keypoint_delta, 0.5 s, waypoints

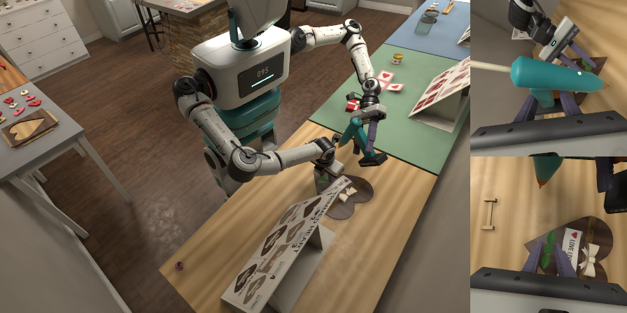R 305 889 640, 26 94 23, 66 0 -75, 33. L 413 746 648, -27 48 -84, -40 74 55, 48. Base. Camera 912, -7 75 66, 100 9 0

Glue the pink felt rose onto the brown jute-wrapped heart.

R485456493489499515515498481 L500499500502497498498504503 B500500500
